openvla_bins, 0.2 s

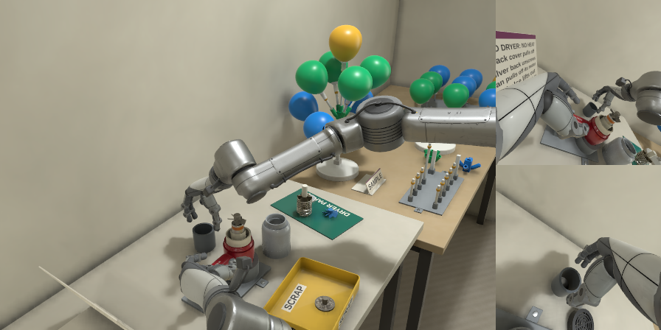R -116 146 1139, 4 89 46, -77 -27 58, 68, tips 12 9 134, 26 92 135, 7 93 136, -11 44 71. L -63 193 895, 28 -13 95, 96 10 -27, 30, tips 13 -19 134, 16 -82 135, 7 -47 81, -11 -43 72. Base. Camera 735, -4 -89 -46

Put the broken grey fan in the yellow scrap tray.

127 111 119 129 153 141 167 128 128 128 128 128 128 128 128 128 128 128 128 128 128 128 128 128 128 73 128 128 128 128 128 128 128 128 128 128 128 128 128 128 128
